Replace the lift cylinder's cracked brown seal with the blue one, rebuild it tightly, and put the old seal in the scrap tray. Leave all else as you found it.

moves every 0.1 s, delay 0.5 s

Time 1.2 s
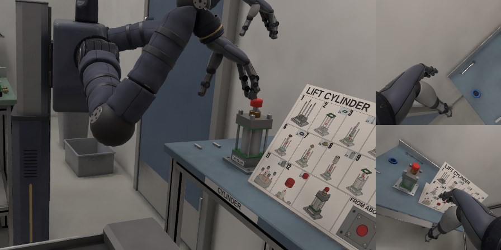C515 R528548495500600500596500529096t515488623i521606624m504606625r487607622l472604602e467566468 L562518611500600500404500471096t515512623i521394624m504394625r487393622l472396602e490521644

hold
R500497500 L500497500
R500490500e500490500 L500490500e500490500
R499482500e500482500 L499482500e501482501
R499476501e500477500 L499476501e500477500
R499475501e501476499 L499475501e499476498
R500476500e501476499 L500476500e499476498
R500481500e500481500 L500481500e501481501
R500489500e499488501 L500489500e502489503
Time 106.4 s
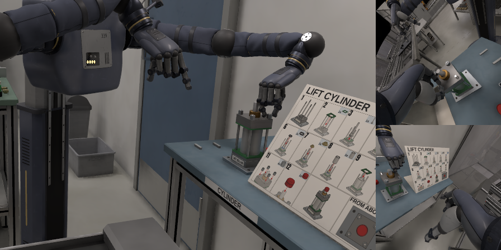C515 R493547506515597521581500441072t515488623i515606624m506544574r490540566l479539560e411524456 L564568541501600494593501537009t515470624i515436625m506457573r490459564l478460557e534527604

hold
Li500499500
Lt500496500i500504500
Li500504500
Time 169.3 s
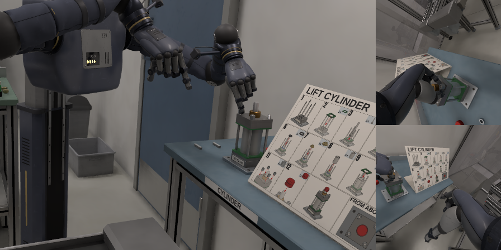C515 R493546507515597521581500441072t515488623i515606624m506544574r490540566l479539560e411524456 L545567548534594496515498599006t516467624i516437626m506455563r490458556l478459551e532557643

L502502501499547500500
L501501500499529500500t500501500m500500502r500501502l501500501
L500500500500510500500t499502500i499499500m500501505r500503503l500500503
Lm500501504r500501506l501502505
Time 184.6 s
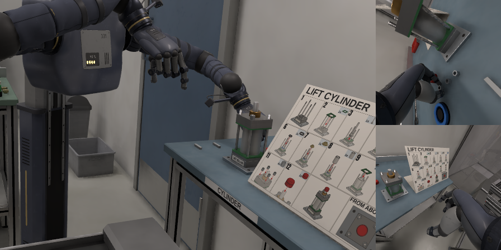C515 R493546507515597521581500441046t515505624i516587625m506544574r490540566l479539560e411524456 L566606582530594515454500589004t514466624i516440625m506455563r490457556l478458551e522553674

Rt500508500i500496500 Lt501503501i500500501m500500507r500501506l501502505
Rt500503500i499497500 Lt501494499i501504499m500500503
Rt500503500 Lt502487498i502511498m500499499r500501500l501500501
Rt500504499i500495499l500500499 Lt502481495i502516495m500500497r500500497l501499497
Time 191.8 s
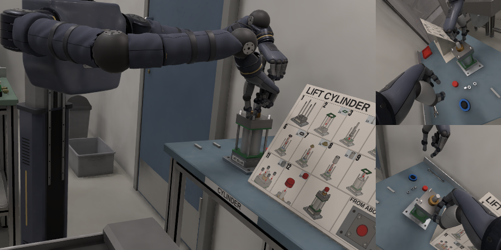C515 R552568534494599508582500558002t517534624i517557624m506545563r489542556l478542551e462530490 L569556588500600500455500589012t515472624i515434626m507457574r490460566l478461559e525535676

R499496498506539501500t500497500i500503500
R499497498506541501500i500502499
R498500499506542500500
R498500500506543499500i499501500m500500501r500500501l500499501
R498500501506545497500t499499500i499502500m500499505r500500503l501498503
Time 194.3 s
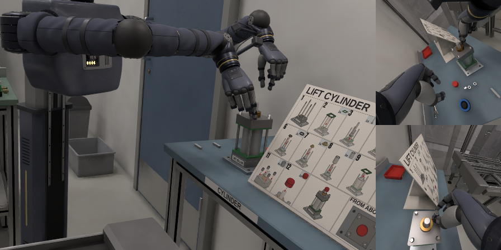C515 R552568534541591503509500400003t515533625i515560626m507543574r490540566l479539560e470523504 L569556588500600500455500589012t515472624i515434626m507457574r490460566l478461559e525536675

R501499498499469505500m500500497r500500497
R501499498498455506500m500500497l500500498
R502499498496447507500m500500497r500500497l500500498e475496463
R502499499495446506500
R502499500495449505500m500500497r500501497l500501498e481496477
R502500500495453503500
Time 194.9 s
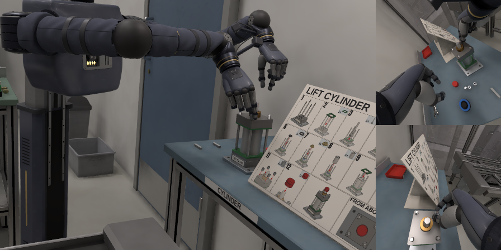C515 R552568534537592508522500402000t515535624i516558625m507544570r490540562l479540556e467523499 L570556588500600500455500589012t515472624i515434626m507457574r490460566l478461559e525536675

R502500501494456502500m500500497r500501498l500501498
R501499501494458501500
R501500501494458500500
R501500501494458498500t500516494m500501499r500501499
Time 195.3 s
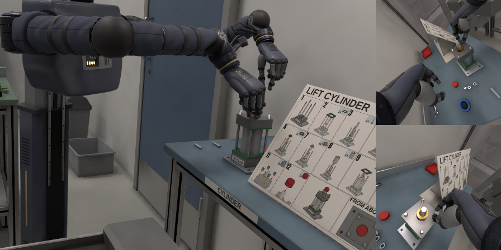C515 R552568534518596522578500438001t516535624i516558625m507544567r490540559l479540554e461522488 L569556588500600500455500589012t515472624i515434626m507457574r490460566l478461559e525536675

R500500501494457497500e511510513 Le500499500
R500500501496468498500
R500500501498485499500
hold
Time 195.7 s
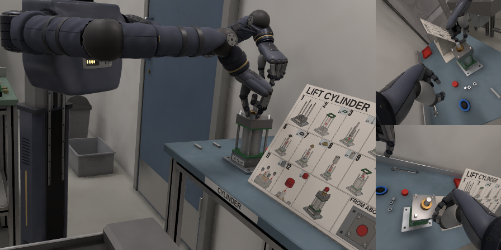C515 R552568534499598519600501500001t516535624i516558625m507544564r490541557l478541551e458524484 L569556588500600500455500589012t515472624i515434626m507457574r490460566l478461559e525536675

Rt499512496i502489496r500501499
Rt499508498i501494498
R500499500500508500500t500504499i501497499
R500498499502519501500t501500500i500499500r500499500
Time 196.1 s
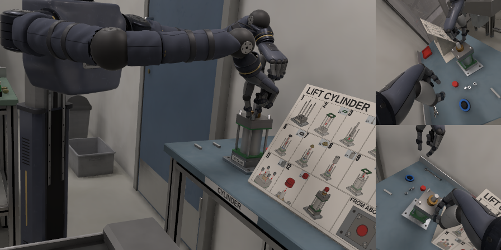C515 R552568534494599510584500555001t516534624i516557625m507545563r490542556l478542551e462528489 L569556588500600500455500589012t515472624i515434626m507457574r490460566l478461559e525536676

R500498498504529502500t501499500i500501500
R499497498505537501500t500498500i499502500
R499497499506541500500t500497499i499503499
R498498499507542500500e498501497
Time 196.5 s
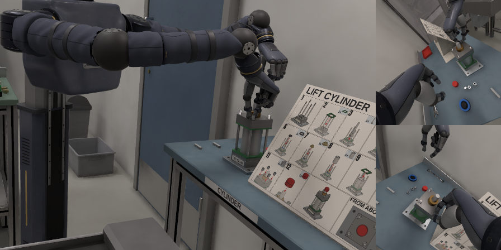C515 R552568534494599509583500556002t516534624i516557625m507545563r490543556l478542551e461528488 L569556588500600500455500589012t515472624i515434626m507457574r490460566l478461559e525536676

R498499499507543499500t500499500i500503500m500500501r500500501e502513501
R498500500507546498500m500501503r500500503l500499501
R498500501506549496500m499500505r500499503l501498505
R498502502505551495500t499500500m499499505r500499507l500499504e516497521
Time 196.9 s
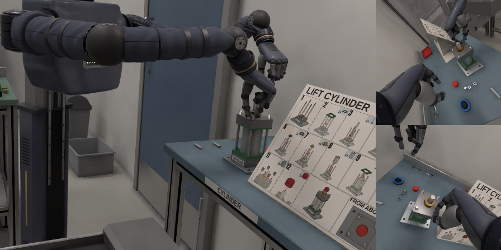C515 R552568534497599515598500521005t516532624i516559626m507545563r490542556l478542551e459525485 L569556588500600500455500589012t515472624i515434626m507457574r490460566l478461559e525536676

R498502502505551495500m500497506r500500504l500499503
R498504502504550494500i499501500m500498505r500500503l500500502e524497536
R498504503502548494500m500500505r500500502e524498541
R498503502500532496500m500500502r500499503l501500502e517500532
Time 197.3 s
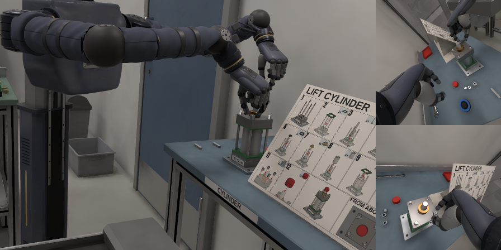C515 R552567534514596524586500449009t516530624i516563625m507545565r490542558l478541552e460526486 L569556588500600500455500589012t515472624i515434626m507457574r490460566l478461559e525535676

Rm500501502r500500502
Rr500500502l500500502
hold
hold
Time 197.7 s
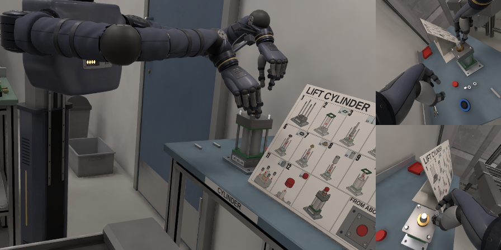C515 R552568534537592511528500404008t515530624i515564625m506543572r490541563l478540556e469525501 L569556588500600500455500589012t515472624i515434626m507457574r490460566l478461559e525535676

hold
Rl501499501
R500500501501501500500
hold
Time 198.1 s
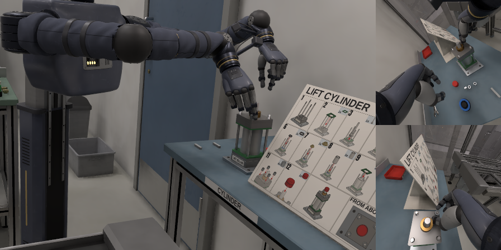C515 R552568534541591503509499400009t515530624i515564626m506543574r490540566l479540558e470526504 L569556588500600500455500589012t515472624i515434626m507457574r490460566l478461559e525536675

R499500500500500500500
hold
hold
R500500500t500504500i501495500
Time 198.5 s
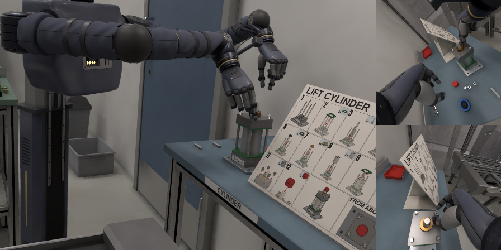C515 R552568534540591503509499400009t515530624i515564626m506544574r490540566l478539559e470526504 L569556588500600500455500589012t515472624i515434626m507457574r490460566l478461559e525536675

hold
Ri501494500
Rt500503500i500498500
Rt500503500i500500499
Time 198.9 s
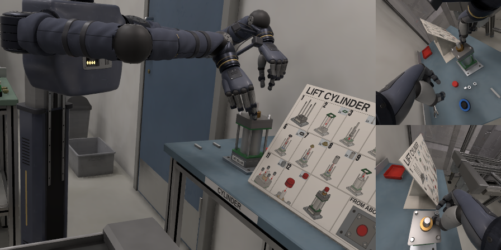C515 R552568534541591503509500400009t515530624i515564626m506544574r491540566l479539560e470526504 L569556588500600500455500589012t515472624i515434626m507457574r490460566l478461559e525536675

Rt500503500
Rt500502500i500494499
Rt501507498i502487497m500500498r500500498l500501498
Rt502513495i503481494m500500497r500500497l500500497
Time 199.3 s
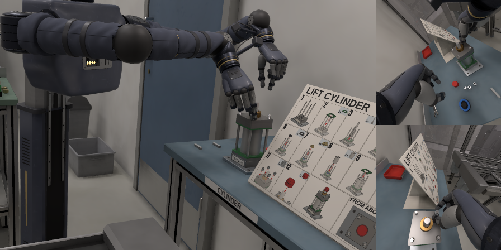C515 R552568534541591503509500400003t515534624i516560626m506544574r491540566l479539560e470526504 L569556588500600500455500589012t515472624i515434626m507457574r490460566l478461559e525536675

Rt502515494i504481493m500500497
R500500500500491501500t502516494m500500497r500500497l501500497
R501499499499473504500m500500497r499500497
R502499498498457506500i501481493m500500497l501501498e479494464
R503499498497448507500t504515495m500500497r500500497l500500498
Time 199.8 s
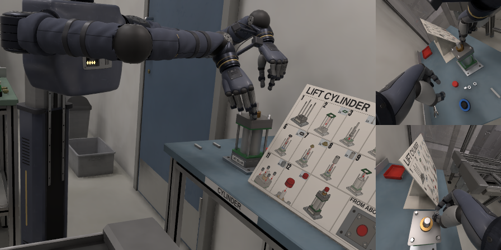C515 R552568534540591503509500400001t515536624i516559626m506544573r491540565l479539558e470526504 L569556588500600500455500589012t515472624i515434626m507457574r490460566l478461559e525536675

R503499499495446507500
R503500500494449505500t505516495m500500497r500501497l500500498e482497477
R502500501494452503500
R502500501494455502500i501483493m500500497r500501498l500501498e492501491
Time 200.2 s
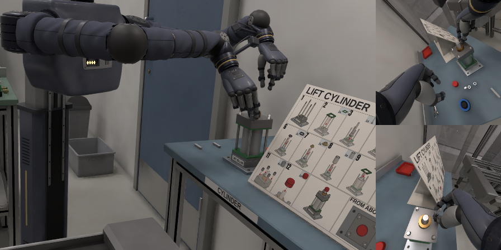C515 R552568534532594515544499410000t513537624i519558626m506544569r490540561l479539555e466525495 L569556588500600500455500589012t515472624i515434626m507457574r490460566l478461559e525536675

R502500502494457501500
R501500502494458500500t505517494m500501498r500501498l500501499
R501500502494458499500
R501500502494457498500
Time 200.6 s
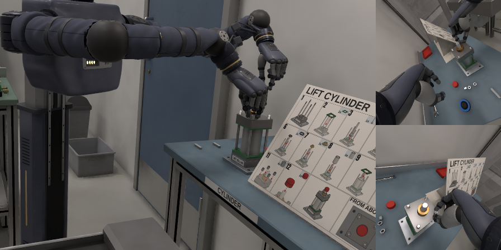C515 R552568534508597522594500466000t514536624i518557626m507544566r490541558l479540553e458524484 L569556588500600500455500589012t515472624i515434626m507457574r490460566l478461559e525536675

R500500503495465498500r499501499l500501500
R499500502498482499500
hold
R499500502499499500500
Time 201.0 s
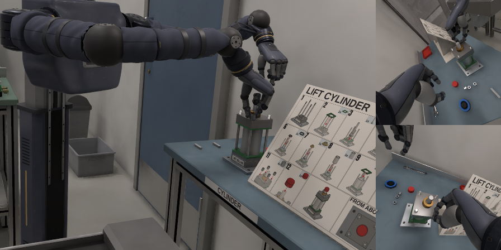C515 R552568534497599516598500521001t515535624i518557626m507545563r490542556l478541551e458526484 L569556588500600500455500589012t515472624i515434626m507457574r490460566l478461559e525535676

hold
R499500501500505500500t502510497i500491497
R499499501502516501500t500501500i500499500
R499498500503528502500t500499500i500501500e491489488
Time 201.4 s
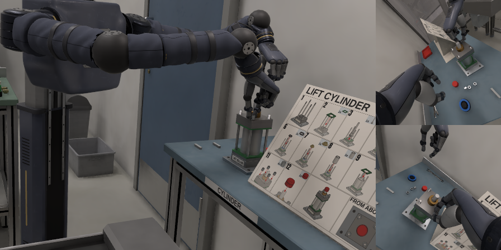C515 R552568534494599509582500557001t516535624i518557626m507545563r490543556l478542551e462530489 L569556588500600500455500589012t515472624i515434626m507457574r490460566l478461559e525535676

R499497499504536502500t501498500i500503500
R499497499505540501500t501497500i500504500
R499498499506543499500t501496500i500505500m500499502r500499502l500500501e494490494
R498499499506544499500t500498500i499504500m500499506r500499504l501498503
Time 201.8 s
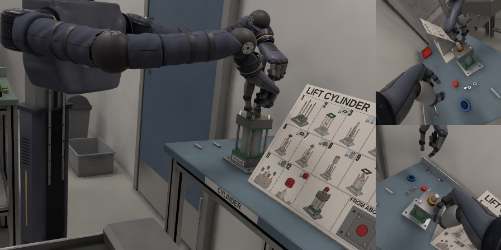C515 R552568534494599511587500549002t515534625i518557626m507545563r490543556l478542551e461530488 L569556588500600500455500589012t515472624i515434626m507457574r490460566l478461559e525535676

R498500499507545498500i498502500m500498507r500498507l501498505
R498500500506546497500t499500500m500499507l500499503
R498501501505548496500i498500500m500500505r500500504l500500502
R498502502505550494500r500500502l500500502e520497527
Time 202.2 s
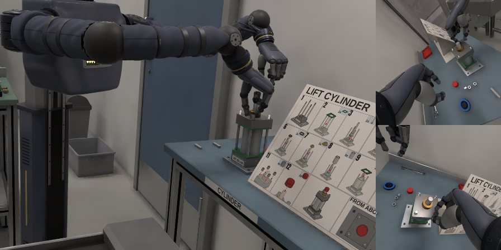C515 R552567534500598519600500501007t516531625i518561626m507545563r490543556l478542551e458525484 L569556588500600500455500589012t515472624i515434626m507457574r490460566l478461559e525536676

R498503502504550493500r500500502
R498503502502550494500m500500501r500500502
R498504503501538496500r500500502l501500502
R498502502500517498500m500500501
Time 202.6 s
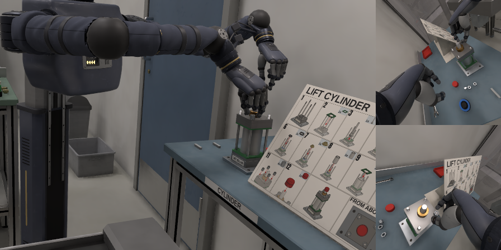C515 R552567534518596523578500437009t515529625i516564626m507543571r490540562l478540556e460522486 L569556588500600500455500589012t515472624i515434626m507457574r490460566l478461559e525536675

R499501500500504500500
Rt501500500l500499501
Rt500502500i500498500
Rt500506500i501493500
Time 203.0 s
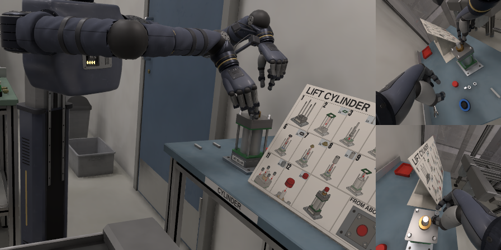C515 R552568534539592507517500401009t515529625i515564626m507543573r490540565l478540557e468523500 L569556588500600500455500589012t515472624i515434626m507457574r490460566l478461559e525536675

hold
Rt500506500i501494500
Rt500506500i500498499
Rt500505499i501492498
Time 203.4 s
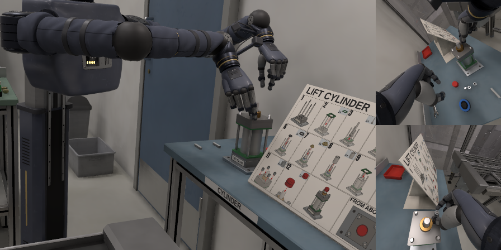C515 R552568534541591504509500400008t515530625i515563626m507543574r490540566l478539559e470524504 L569556588500600500455500589012t515472624i515434626m507457574r490460566l478461559e525536675

R500500501t501511496i502486495m500500498r500500498l501501498
Rt502516493i504479492m500500497r500500497
Rt502517493i504478491m500500497l501501497
R500499500500488501500i503479492m500500497r500500497
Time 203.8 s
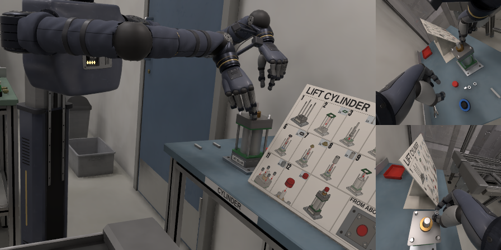C515 R552568534540591503509500400001t515535625i516560627m507543574r490540566l478539560e470524504 L569556588500600500455500589012t515472624i515434626m507457574r490460566l478461559e525536675

R501499499499469504500m500500497r500500497l500500498e485493472
R502499498498454507500t504516494m500500497l500500498
R502499498496446507500m500500497r500500497l500500498
R502500499495446506500e479500470
R502500500494450505500m500500497r500501497l500501498e483495479
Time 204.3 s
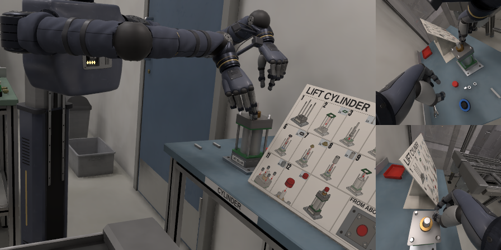C515 R552568534540592504511500401000t514537624i518559626m507543571r490540563l479540557e469524502 L569556588500600500455500589012t515472624i515434626m507457574r490460566l478461559e525536675

R502500501494453503500
R502499501494456502500t504517494m500500497r500501498l500501498
R502499501494458501500e498508498
R501500501494458500500i503481493m500501498r500501498l500501498
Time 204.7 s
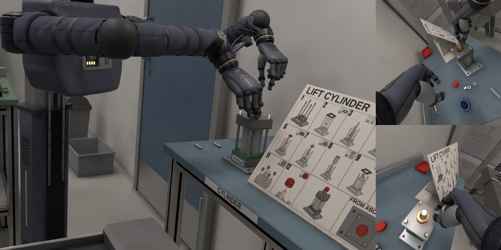C515 R552568534521595522572500431000t514536624i517558626m507543567r490540560l479540554e461523487 L569556588500600500455500589012t515472624i515434626m507457574r490460566l478461559e525536675

R500500502494458499500
R500500502494458498500
R500500503496468498500
R500500502498485498500
